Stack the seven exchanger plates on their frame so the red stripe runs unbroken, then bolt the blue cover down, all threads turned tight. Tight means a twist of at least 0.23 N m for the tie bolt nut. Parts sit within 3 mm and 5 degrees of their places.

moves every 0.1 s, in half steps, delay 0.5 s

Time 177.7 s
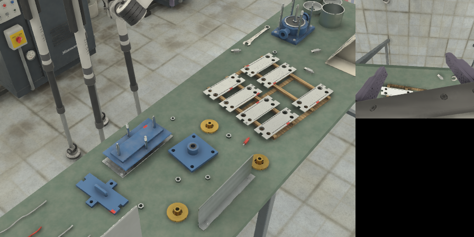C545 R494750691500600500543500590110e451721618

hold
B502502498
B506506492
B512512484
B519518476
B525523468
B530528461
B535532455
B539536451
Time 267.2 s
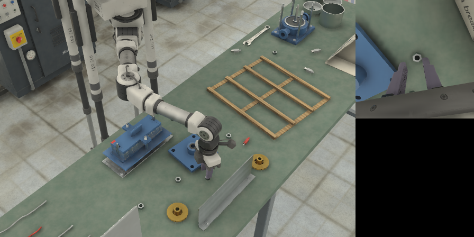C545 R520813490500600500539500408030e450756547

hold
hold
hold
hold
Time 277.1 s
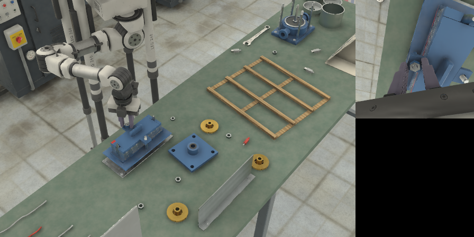C545 R445795536501600500599499490026e370750584

hold
hold
hold
hold
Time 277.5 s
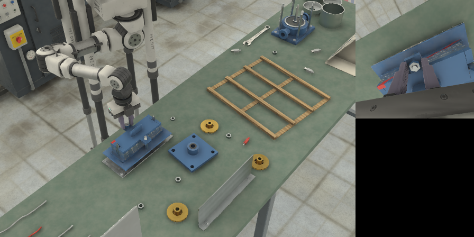C545 R445795536501600500580499560026e370751584

R502500500500548500500
R502500500500596500500
R500500500500618500500
R500500500500620500500
R500500500500620500500
R500500500500620500500
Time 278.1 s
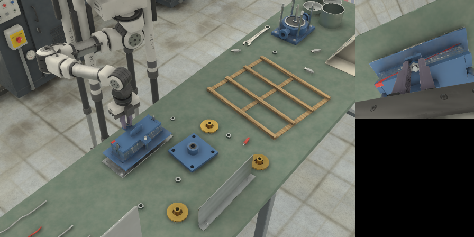C545 R445795536501600500577499564016e370751584

R500500500500620500500
R498500500500620500500
R498500500500620500500
R498500500500620500500
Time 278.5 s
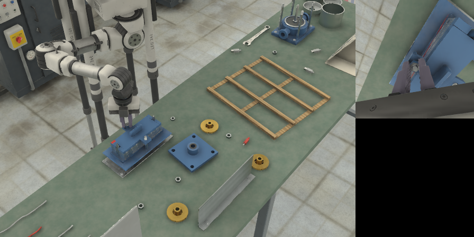C545 R446795536501600500600499492016e370747584

R498500500500620500500e507458509
R498500500500620502500
R498500502500620502500
R498500502500620500500e503482507
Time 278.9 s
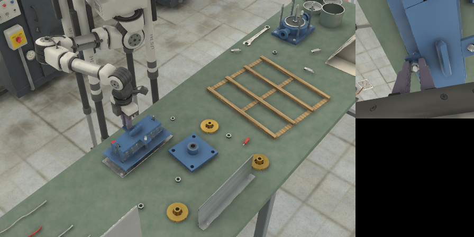C545 R446795536501600500558500419016e371741586

R498500502500620500500e502494502
R498500502500620502500e500498500
R498500502500620500500e498506500
R498500502500620500500
